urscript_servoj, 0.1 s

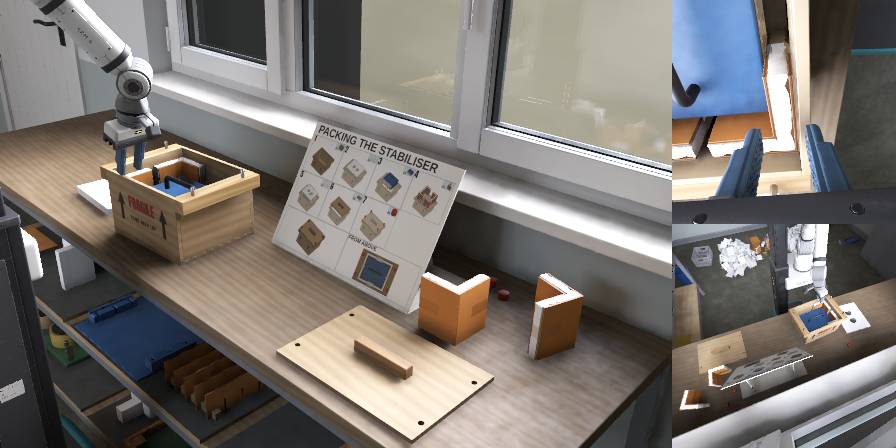R joints 107 20 123 23 46 -128, 1 -404 178, 30 2 -95, -7 100 0, 33. Torso joints 490. Base. Camera -1394 301 758, 64 -63 -44, -70 -72 1
servoj([1.8695, 0.3489, 2.1411, 0.3999, 0.8026, -2.2387])
rq_move(179)
set_torso([0.490])
set_base([0.000, 0.000, 0.0000])

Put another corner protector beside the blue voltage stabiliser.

sync()
